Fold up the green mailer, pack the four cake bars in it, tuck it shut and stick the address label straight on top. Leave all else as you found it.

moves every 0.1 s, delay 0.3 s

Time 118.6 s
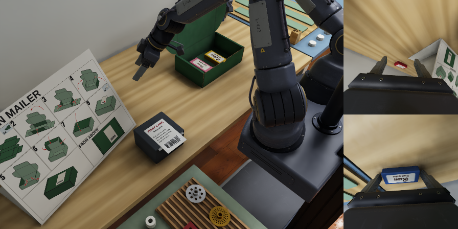C549 R551702585487595528410500457110e594607510 L464676455446584497502497400076e550574428

L438502504501483503500
L441503501501485503500
L442505497500487502500
L444509489500492502500
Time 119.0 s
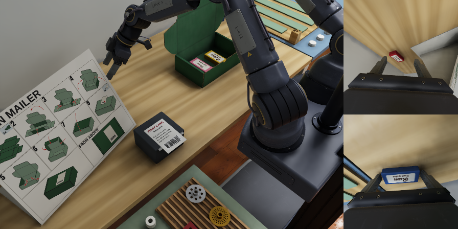C549 R551702585487595528410500457110e594607510 L437677457446582483528499404076e534588437

L445513481501497501500
L462518484
L482522491
L496515499
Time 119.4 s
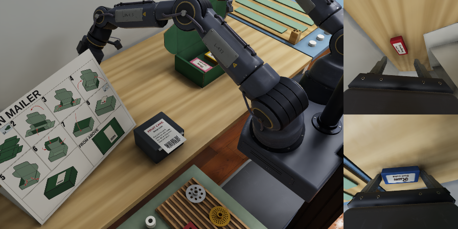C549 R551702585487595528410500457110e595607510 L413681454447581474543499410076e515610438

L500505500
hold
hold
hold
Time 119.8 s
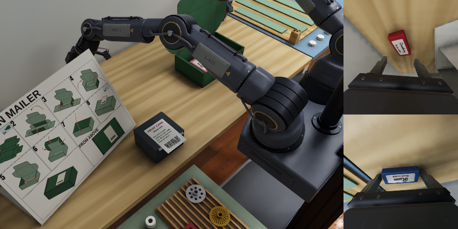C549 R551702585487595528410500457110e595607510 L405688451447581475543500410076e505621433

hold
L502499499
R502499500
hold
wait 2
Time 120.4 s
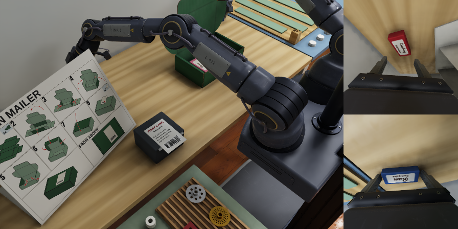C549 R551702585487595528410500457110e595607510 L405688451447581475543500410076e506621433

R500500499500500500460
R500500499500500500460
R501499499500500500460
hold
R501499500500500500460
